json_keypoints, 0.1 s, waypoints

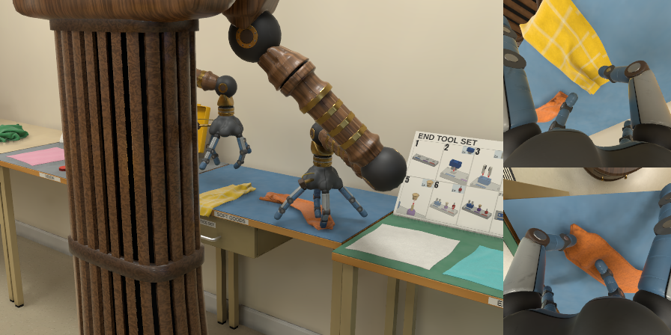R 483 -208 154, 0 0 -100, 75 67 0, 58, tips 0 -40 177, 140 0 162, 0 37 176, -142 0 162. L 554 241 257, 0 0 -100, -5 100 0, 65, tips 0 42 179, 144 0 159, 0 -43 179, -146 0 158. Base. Camera -1061 -1095 795, 77 58 -26, 60 -80 0
{"right": {"points": [482.8, -207.7, 274.0, 453.7, -233.6, 153.9, 511.9, -181.6, 154.0], "thumb": [0.0, -40.4, 177.4], "index": [139.9, -0.1, 162.2], "middle": [0.0, 37.2, 176.5], "ring": [-141.6, 0.0, 161.6]}, "left": {"points": [553.6, 240.4, 376.8, 551.5, 283.2, 256.8, 556.1, 197.9, 256.7], "thumb": [0.0, 42.4, 178.6], "index": [144.1, 0.1, 159.3], "middle": [-0.3, -42.7, 178.6], "ring": [-145.6, 0.2, 157.6]}, "base": [0.0, 0.0, 0.000]}

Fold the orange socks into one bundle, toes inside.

{"right": {"points": [487.4, -203.9, 268.3, 467.9, -220.8, 148.2, 506.8, -186.2, 148.3], "thumb": [0.0, -28.8, 174.2], "index": [127.6, -0.1, 170.5], "middle": [0.0, 23.7, 172.7], "ring": [-129.9, 0.0, 170.4]}, "left": {"points": [553.7, 240.7, 377.1, 551.8, 283.1, 256.9, 556.6, 197.6, 257.2], "thumb": [0.0, 41.7, 179.5], "index": [146.4, 0.1, 157.7], "middle": [-0.3, -41.7, 179.1], "ring": [-145.9, 0.2, 157.4]}, "base": [0.0, 0.1, 0.000]}
